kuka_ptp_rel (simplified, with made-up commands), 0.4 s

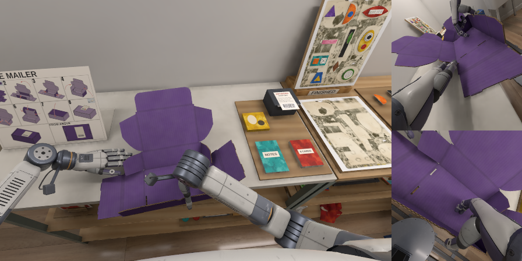R joints 16 11 -53 117 10 -108 52, 338 -1 883, -39 -4 -92, 91 9 -40, 73, tips 15 2 124, 23 89 125, 6 92 125, -10 40 66, -21 39 60. L joints 11 48 -21 87 95 -67 -78, 460 289 847, 4 -17 -98, -23 96 -17, 29, tips 56 -104 74, 26 -142 98, 4 -153 102, -17 -144 98, -40 -123 85. Torso joints 797. Base. Head -6 52. Camera 122 -8 1502, 62 -6 -79, -10 -100 0

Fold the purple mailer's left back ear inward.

R: PTP_REL {A1 0.02, A2 0.02, A3 0.06, A4 -0.06, A5 0.07, A6 0.05, A7 -0.05}
R: GRIP(83.4)
R: SET_index({index_x 0.1, index_y 1.0, index_z -0.1})
L: PTP_REL {A1 -10.78, A2 5.39, A3 3.70, A4 14.91, A5 -1.25, A6 7.01, A7 8.90}
L: GRIP(29.3)
L: SET_index({index_x -0.5, index_y -0.1, index_z 0.9})
